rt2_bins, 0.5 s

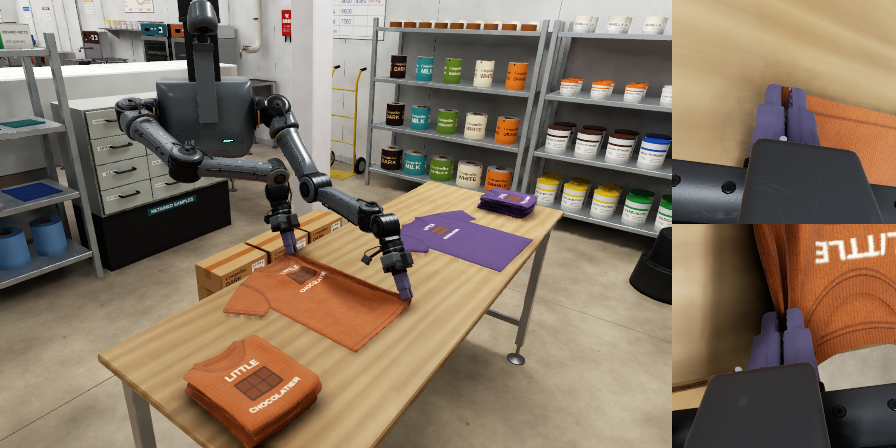R 395 226 31, 53 13 -84, 57 -78 24, 7. L 750 484 31, 62 11 -77, 55 -76 34, 6. Base. Camera 1746 -48 730, -87 28 -40, 29 96 2

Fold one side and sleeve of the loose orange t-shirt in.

0 123 134 128 133 126 130 234 124 135 128 128 128 128 235 128 128 128
